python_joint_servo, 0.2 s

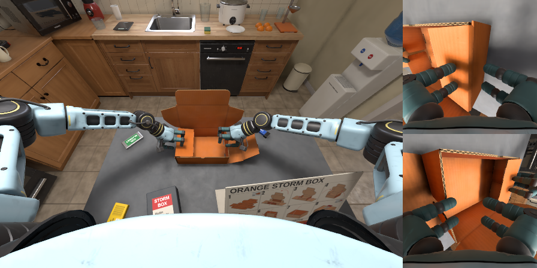R joints 75 51 -109 96 123 -35 -73, 443 -95 90, 1 68 -74, -1 74 68, 38, tips 19 -27 112, 19 27 111, -19 27 111, -19 -27 112. L joints 89 44 -126 99 -67 33 125, 437 113 73, 0 -49 -87, -1 87 -49, 40, tips 18 28 112, 19 -28 113, -19 -29 113, -19 28 113. Torso joints 836. Base. Head 0 57. Camera 117 1 663, 54 0 -84, 0 -100 0
right.servo_j([1.310, 0.885, -1.904, 1.680, 2.142, -0.605, -1.268])
right.gripper.move(0.038)
right.move_thumb(0.019, -0.027, 0.112)
right.move_index(0.019, 0.027, 0.111)
right.move_middle(-0.019, 0.027, 0.111)
right.move_ring(-0.019, -0.027, 0.112)
left.servo_j([1.558, 0.770, -2.197, 1.724, -1.177, 0.569, 2.188])
left.gripper.move(0.040)
left.move_thumb(0.018, 0.028, 0.112)
left.move_index(0.019, -0.028, 0.113)
left.move_middle(-0.019, -0.029, 0.113)
left.move_ring(-0.019, 0.028, 0.113)
torso.move(0.836)
base.move(0.000, 0.000, 0.000)
head.move(-0.001, 1.000)

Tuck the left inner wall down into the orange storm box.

right.servo_j([1.262, 0.873, -1.871, 1.637, 2.193, -0.620, -1.340])
right.gripper.move(0.042)
right.move_thumb(0.019, -0.035, 0.114)
right.move_index(0.019, 0.028, 0.112)
right.move_ring(-0.019, -0.044, 0.116)
left.servo_j([1.634, 0.535, -2.284, 1.680, -1.461, 0.726, 2.620])
left.gripper.move(0.036)
left.move_thumb(0.018, 0.025, 0.110)
left.move_index(0.019, -0.027, 0.112)
left.move_middle(-0.019, -0.028, 0.112)
left.move_ring(-0.019, 0.026, 0.110)
torso.move(0.833)
